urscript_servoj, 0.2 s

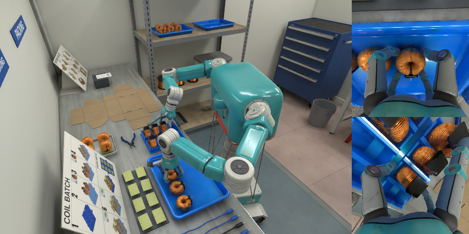R joints 80 28 -65 109 -119 93 -14, 447 -15 842, 34 10 -93, 27 -96 0, 79, tips 0 -45 123, 97 0 108, 0 47 123, -97 0 107. L joints 63 69 -53 109 -94 92 21, 451 318 824, 0 0 -100, 86 -51 0, 56, tips 0 36 123, 35 0 123, 0 -33 123, -34 0 123. Torso joints 327. Base. Camera 510 957 1604, -11 -81 -58, -99 15 -2
servoj([1.4035, 0.4958, -1.1354, 1.8976, -2.0685, 1.6291, -0.2363]) # right
rq_move(96) # right
set_thumb([0.000, -0.045, 0.123]) # right
set_index([0.097, 0.000, 0.108]) # right
set_middle([0.000, 0.047, 0.123]) # right
set_ring([-0.097, 0.000, 0.107]) # right
servoj([1.0960, 1.2105, -0.9331, 1.8972, -1.6402, 1.6130, 0.3681]) # left
rq_move(142) # left
set_thumb([0.000, 0.036, 0.123]) # left
set_index([0.035, 0.000, 0.123]) # left
set_middle([0.000, -0.033, 0.123]) # left
set_ring([-0.034, 0.000, 0.123]) # left
set_torso([0.327])
set_base([0.000, 0.000, 0.0000])

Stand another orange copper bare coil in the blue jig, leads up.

servoj([1.4027, 0.4960, -1.1353, 1.8952, -2.0654, 1.6289, -0.2384]) # right
rq_move(100) # right
set_thumb([0.000, -0.046, 0.123]) # right
set_index([0.098, 0.000, 0.107]) # right
set_middle([0.000, 0.045, 0.123]) # right
set_ring([-0.096, 0.000, 0.109]) # right
servoj([1.1013, 1.2140, -0.9296, 1.8973, -1.6331, 1.6194, 0.3670]) # left
rq_move(172) # left
set_thumb([0.000, 0.018, 0.117]) # left
set_index([0.007, 0.000, 0.112]) # left
set_middle([0.000, -0.007, 0.112]) # left
set_ring([-0.007, 0.000, 0.112]) # left
set_base([0.000, 0.000, 0.0002])
